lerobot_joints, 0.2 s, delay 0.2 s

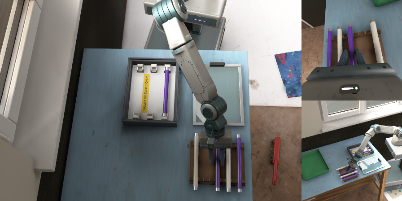R joints -8 62 35 67 111 -27 62, 777 342 28, 60 25 -76, 21 -97 -15, 26. Torso joints 437. Camera 1110 309 1381, -34 -18 -92, -28 95 -9
{"j1.pos": -8.4, "j2.pos": 62.3, "j3.pos": 35.0, "j4.pos": 66.9, "j5.pos": 111.0, "j6.pos": -27.0, "j7.pos": 61.6, "grip.pos": 23, "t1.pos": 436.6}

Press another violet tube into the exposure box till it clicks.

{"j1.pos": -8.4, "j2.pos": 62.3, "j3.pos": 35.1, "j4.pos": 66.8, "j5.pos": 111.0, "j6.pos": -27.1, "j7.pos": 61.5, "grip.pos": 0, "t1.pos": 436.6}
